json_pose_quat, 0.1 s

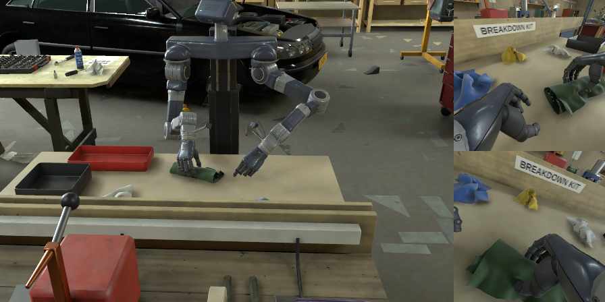R 491 -85 845, 8 29 -95, 96 -26 0, 48, tips 17 4 124, 21 67 126, 4 67 126, -13 66 123, -28 63 109. L 511 101 863, -26 -53 -81, -90 43 1, 25, tips 15 -19 124, 15 -75 125, 6 -44 74, -10 -40 66, -21 -39 59. Base. Camera 2179 155 1744, -90 -6 -43, -6 100 -1
{"right": {"position": [0.491, -0.085, 0.845], "rotation": [0.089, -0.786, -0.600, -0.121], "gripper": 0.048, "thumb": [0.017, 0.004, 0.124], "index": [0.021, 0.067, 0.126], "middle": [0.004, 0.067, 0.126], "ring": [-0.013, 0.066, 0.123], "little": [-0.028, 0.063, 0.109]}, "left": {"position": [0.511, 0.101, 0.863], "rotation": [0.263, 0.508, -0.804, 0.163], "gripper": 0.025, "thumb": [0.015, -0.019, 0.124], "index": [0.015, -0.075, 0.125], "middle": [0.006, -0.044, 0.074], "ring": [-0.010, -0.040, 0.066], "little": [-0.021, -0.039, 0.059]}, "base": [0.000, 0.000, 0.000]}

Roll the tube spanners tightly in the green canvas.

{"right": {"position": [0.490, -0.085, 0.840], "rotation": [0.089, -0.787, -0.599, -0.119], "gripper": 0.011, "thumb": [0.016, 0.031, 0.122], "index": [0.021, 0.054, 0.122], "middle": [0.004, 0.060, 0.123], "ring": [-0.013, 0.060, 0.122], "little": [-0.028, 0.062, 0.109]}, "left": {"little": [-0.022, -0.039, 0.059]}}
